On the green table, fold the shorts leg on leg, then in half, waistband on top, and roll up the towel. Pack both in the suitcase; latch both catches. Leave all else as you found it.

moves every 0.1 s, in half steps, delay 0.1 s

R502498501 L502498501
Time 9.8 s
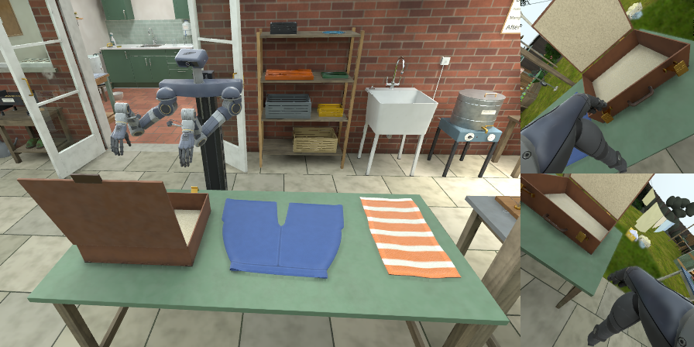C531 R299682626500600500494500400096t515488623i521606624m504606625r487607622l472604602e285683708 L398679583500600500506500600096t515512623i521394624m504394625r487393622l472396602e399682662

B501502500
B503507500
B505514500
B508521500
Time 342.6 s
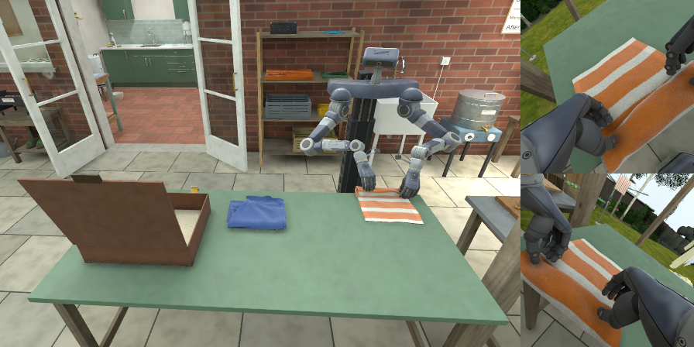C531 R648721573515598486509484402023t515528624i521566626m504566625r488566622l473568610e574696649 L690728565486596522522481596023t515474625i521436625m504436626r488436622l472434609e771678620

R502510534508500500500e501504512 L499494506464500502500t499498500
R501520514508500500500t500497500i500503500m500502500r500502500l500503500 L499494506466500502500
R501526504508500500500t500498500 L500478508472500502500t500498500
R501524504506500501500t500497500i500502500m500502500r500503500l500503500 L501464512482500502500t500499500i500498500m500498500r500498500l500498500
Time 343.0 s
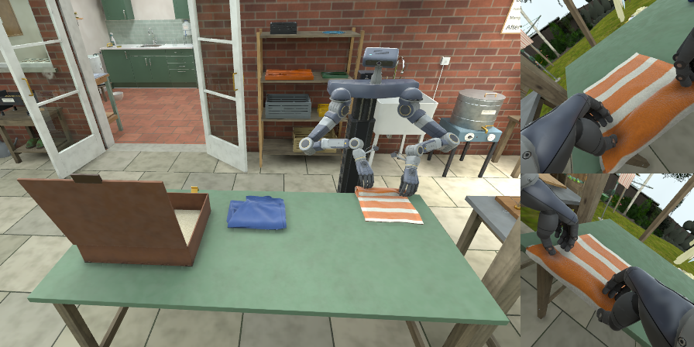C531 R648723581515598491509490401029t515525624i521569626m504569625r488569622l472571610e574697652 L690726565484599495522508597022t515473625i521436625m504436626r488435622l472433609e774684629

R501518506502500500500m500502500 L502474528
R501512506498500499500i500501500 L502490545502500500500t500502500i500497500m500497500r500497500l500497500
L502498553506500499500e509500514
L504500551508500498500t500503500i500497500m500497500r500498500l500498500e509498510
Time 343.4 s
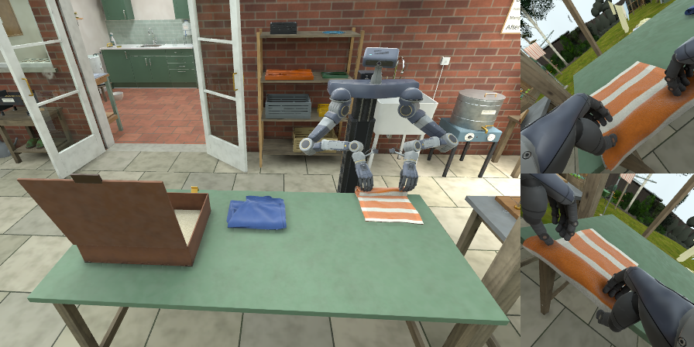C531 R649728581515599493509492401033t515523624i521571625m504571625r488572622l472574610e574698654 L690721571483598488522516596023t515472625i521434625m504434626r488433622l472431609e776686634

L503510532508500498500e504502507
L499522515508500500500t501502500i500497500m500497500r500498500l500498500e499504504
L499526506508500500500e498504500
L499524504506500501500t500503500i500498500m500498500r500497500l500497500e498504500
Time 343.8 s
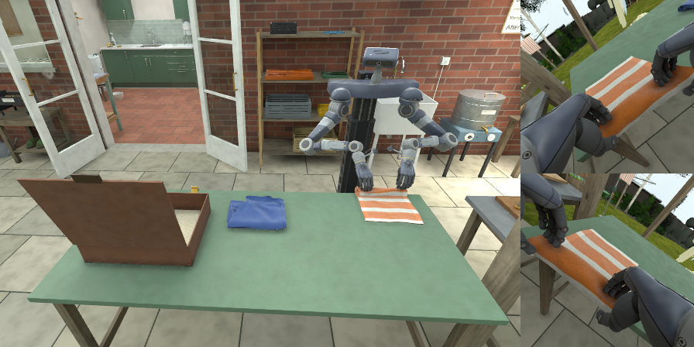C531 R649728582515599493509491401034t515523624i521571625m504571625r488572622l472574610e574698654 L690724578484599493522510597029t515475625i521431625m504431626r488431622l472429609e778686636

L499518506502500500500
L501512506498500499500m500498500
Rr499500499 Li500499500
Li500499500
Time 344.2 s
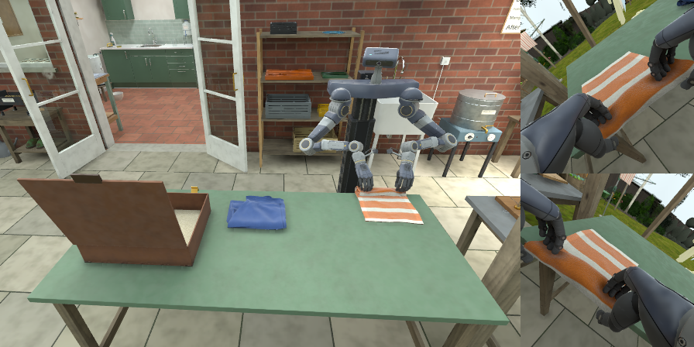C531 R649728582515599493509491401034t515523624i521571625m504571625r488572622l472574610e574698654 L690728579484599495522508597033t515478625i521429625m504429625r488428622l472426609e777687637

hold
Rr500499500 Lm501499500
R499502502496500501500t500499500i500502500m500501500r500500501l500501500 L500502502498500500500t500501500i500498500m501498500r500499500l501499500
R491506504484500502500 L509508504484500502500
